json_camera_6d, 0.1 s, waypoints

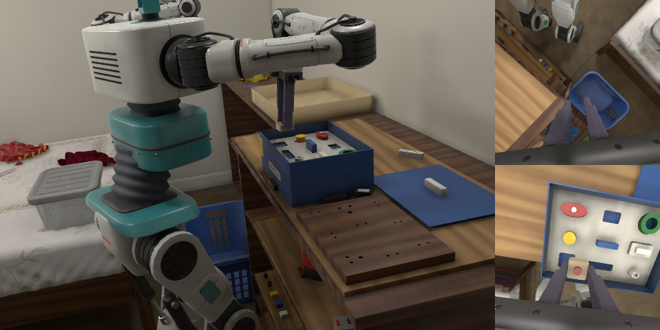R 100 -117 1274, 0 95 31, 24 31 -92, 39. L -163 -279 1645, 10 93 35, -90 -6 43, 25. Base. Camera 510, -10 -93 -35
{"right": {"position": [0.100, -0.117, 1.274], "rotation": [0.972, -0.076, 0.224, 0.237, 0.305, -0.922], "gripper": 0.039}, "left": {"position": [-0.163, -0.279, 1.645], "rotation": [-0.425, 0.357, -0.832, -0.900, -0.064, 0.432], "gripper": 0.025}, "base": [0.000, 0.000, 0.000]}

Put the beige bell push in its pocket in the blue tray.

{"right": {"position": [0.086, -0.082, 1.314], "rotation": [0.977, -0.068, 0.203, 0.215, 0.317, -0.924], "gripper": 0.029}, "left": {"position": [-0.164, -0.279, 1.645], "rotation": [-0.425, 0.352, -0.834, -0.900, -0.062, 0.432], "gripper": 0.025}, "base": [0.000, 0.000, 0.000]}
